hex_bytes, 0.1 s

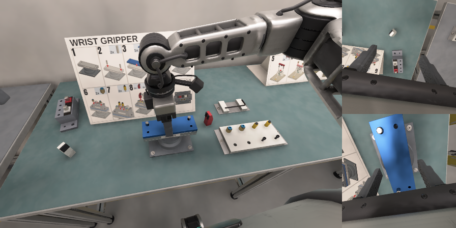R -12 340 258, 9 100 -3, 16 -4 -99, 75. L -359 173 184, 0 100 0, -100 0 -8, 88. Base. Head -13 50. Camera 1308, 0 76 65, 100 0 0

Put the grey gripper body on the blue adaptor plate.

91483E7D480B7ED7DAAF778089A88B8017F3A89333800800800800800
